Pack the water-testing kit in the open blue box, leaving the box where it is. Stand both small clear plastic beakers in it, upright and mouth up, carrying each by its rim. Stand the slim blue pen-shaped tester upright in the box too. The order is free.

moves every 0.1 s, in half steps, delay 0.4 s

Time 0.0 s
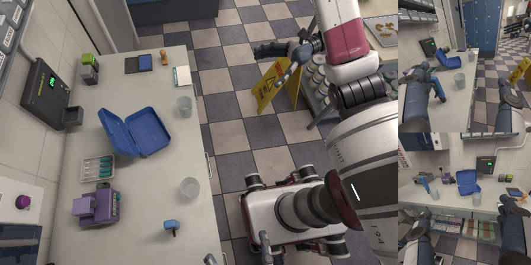C564 R558642379410528467465497594126t500425645i523574647m500574647r477574647e566560389 L520644238462516591592520535126t500576645i523426647m500426647r477426647e586592134

hold
R500494500e492502500 L500494500e505504497
R500480500e477498500 L500480500e512504491
R500464500e471488499 L500464500e516492490
R500454500e472478497 L500452500e514482492
R500448500e471474493 L500448500e514474492
R500452500e476474496 L500454500e511474495
R500458500e484476500 L500460500e507476494
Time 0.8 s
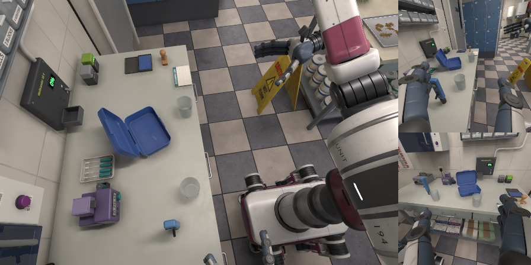C564 R558638379410528467465497593126t500425645i523574647m500574647r477574647e563560388 L520641238462516591592520535126t500576645i523426647m500426647r477426647e588593133

R500466500e493474506 L500466500e505482495
R500480500e501478510 L500480500e503492495
Le503500495
L500500500
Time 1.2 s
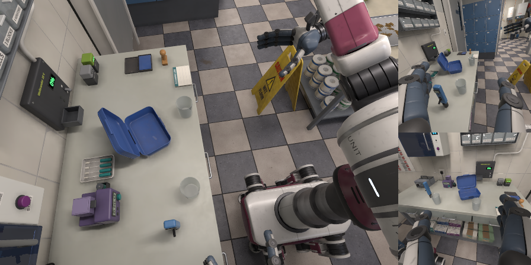C564 R558628379410528467465497594126t500425645i523574647m500574647r477574647e557554387 L520630238462517591592520535126t500576645i523426647m500426647r477426647e590588132

hold
L500498500
hold
R491506496500496500500t500508500i500492500m500492500r500492500e503494497
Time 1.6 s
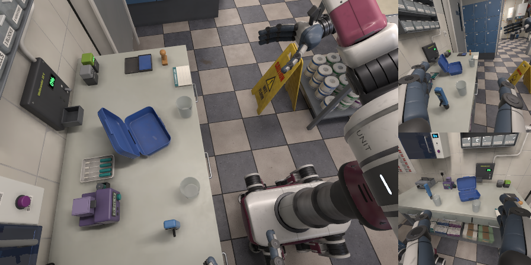C564 R558624379410528467465497594126t500425645i523574647m500574647r477574647e557550389 L520627238462517591592520535126t500576645i523426647m500426647r477426647e591585131

R475518492500490500500t500512500i500488500m500488500r500488500e513484494
R457536485500480500500t500511500i500489500m500489500r500489500e527476499
R440552477500472500500t500509499i500490499m500490499r500490499e524484504
R426560472500466500500t500507499i500489499m500489499r500489499e503504505
R421564467501464498500t500506500i500489500m500489500r500489500e483520505
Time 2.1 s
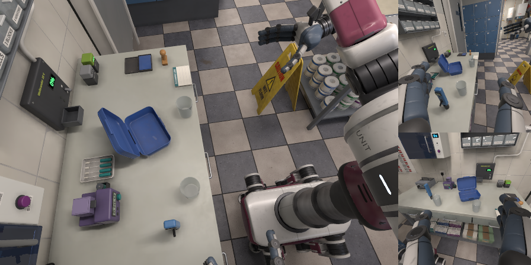C564 R557625379410528466464497593126t500426645i523571647m500571647r477571647e557550388 L520627238462516591592520535126t500576645i523426647m500426647r477426647e591585131

R421564459501468498500t500506500i500488500m500488500r500488500e476522504
R425560450503476495500t500507500i500487500m500487500r500487500
R430556440502492493500t500509500i500488500m500488500r500488500
R434550431504510491500t500510500i500488500m500488500r500488500
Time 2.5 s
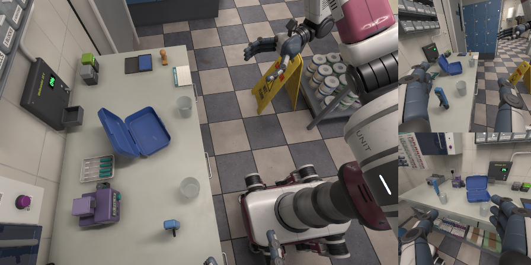C564 R545635374418527449446497584099t500439645i523556647m500556647r477556647e561548389 L520627238462516591592520535126t500576645i523426647m500426647r477426647e591586131

R438546421505522488500t500510499i500488500m500488500r500488500
R443542416505526488500t500510499i500488500m500488500r500488500
R448540412505526488500t500510500i500488500m500488500r500488500
R448538412505526486500t500511500i500494500m500494500r500494500
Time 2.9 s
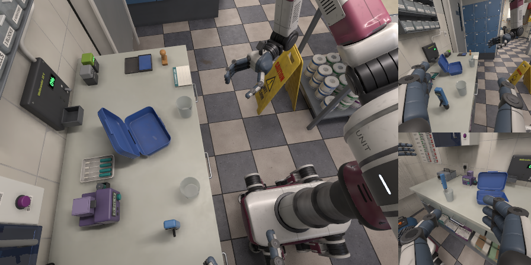C564 R529648363429529436432497574078t500446645i523541647m500541647r477541647e556553390 L520627238462517591592520535126t500576645i523426647m500426647r477426647e591585131

R448538412505526486500t500512500i500495500m500495500r500495500e454550491
R447538410505524486500t500512500i500496500m500496500r500496500e434558470
R447540410505524486500t500512500e419558445
R448540412505524488500t500502500e410552418
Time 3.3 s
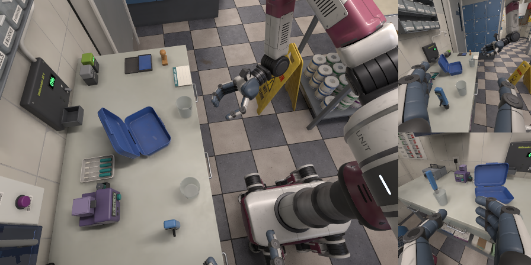C564 R515657345421536449446499584053t500457645i523527647m500527647r477527647e552559391 L520627238462517591592520535126t500576645i523426647m500426647r477426647e591585131

R447540410505524488500t500509498i500494499m500494499r500494499
R449540408505524488500t500505500i500499500m500499500r500499500e418532377
R459536407505522488500i500501500m500501500r500501500e433524373
R472530408505520486500t500504499i500499499m500499499r500499499e452518382
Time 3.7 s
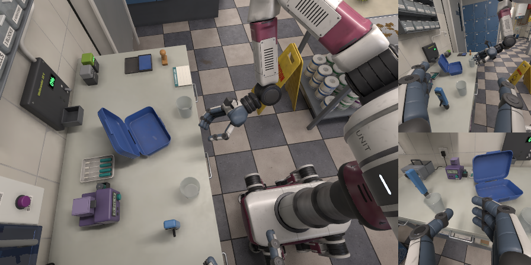C564 R503665327417544466462501593034t500470645i523522647m500522647r477522647e539571385 L520627238462517591592520535126t500576645i523426647m500426647r477426647e591585131

R486520425505512480500t500501500i500502500m500502500r500502500e476498415
R499508449507500471500e497466464
R506498467504492470500i500502501m500502501r500502501e509452494
R509496479504490474500e512456497
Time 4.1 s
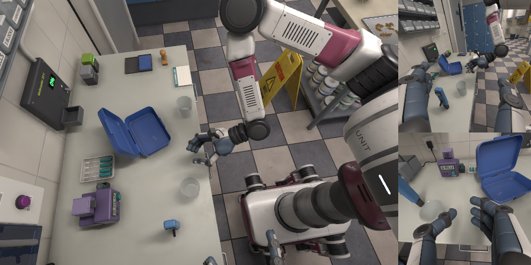C564 R492673308416552482479500598026t500476645i523519646m500519646r477519646e522578360 L520627238462517591592520535126t500576645i523426647m500426647r477426647e591585131

R507498488502492483500e508470500
R503498495502496491500
R500500500
R500502500499500498500
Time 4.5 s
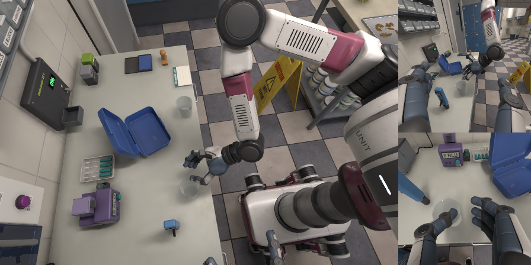C564 R491676295427567487482499598026t500477644i523521646m500521646r477521646e520574349 L520627238462516591592520535126t500576645i523426647m500426647r477426647e591585131

R500500500
hold
hold
R493512498t500501500i500498500m500498500r500498500
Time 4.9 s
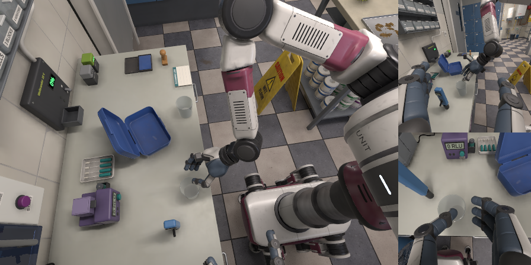C564 R492676293433573485478500598027t500477645i523521647m500521647r477521647e521570348 L520627238462516591592520535126t500576645i523426647m500426647r477426647e591585131

R487526497t500504499i500497499m500497499r500497499
R484532496t500501500i500499500m500499500r500499500
R486532495t500504499i500498499m500498499r500498499
R491530496t500499500i500499500m500499500r500499500
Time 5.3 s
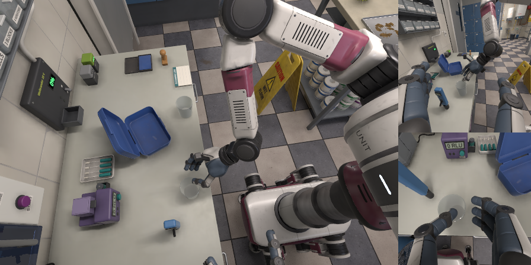C564 R492676293434573485478500598027t500477645i523521647m500521647r477521647e521570349 L520627238462516591592520535126t500576645i523426647m500426647r477426647e591585131

R493528498t500503500i500498500m500498500r500498500
R494524500t500499500i500501500m500501500r500501500
R496520499t500503500i500499500m500499500r500499500
R498512499t500499500i500500501m500500501r500500501
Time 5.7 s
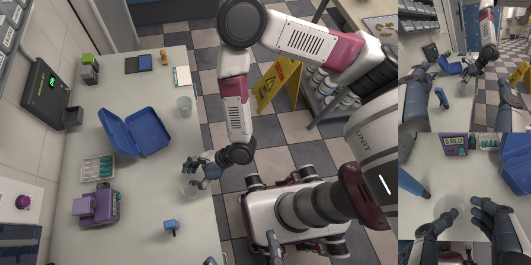C564 R489682292434573485478500598023t500479644i523520646m500520646r477520646e519575347 L520627238462517591592520535126t500576645i523426647m500426647r477426647e591585131

Rt500503500i500498500m500498500r500498500
Rt500506498i500496499m500496499r500496499
Rt500505499
Rt500506498i500496499m500496499r500496499
